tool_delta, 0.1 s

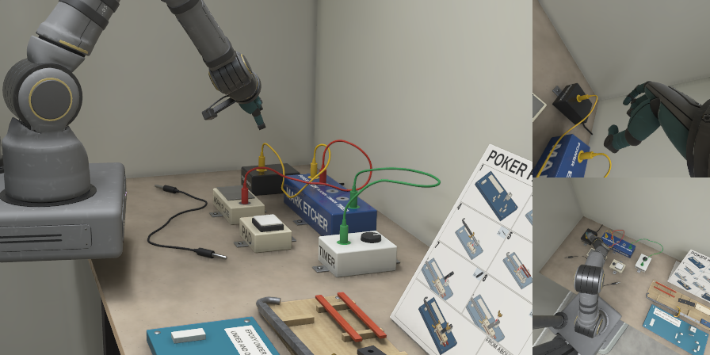R -8 373 1744, 44 81 39, -16 -35 92, 28, tips 13 11 91, 13 67 91, 5 36 62. Base. Camera 558, 0 27 96, 100 -1 0

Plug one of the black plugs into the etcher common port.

R559528503508526524501t500500500i500500500m500500500 B500500500
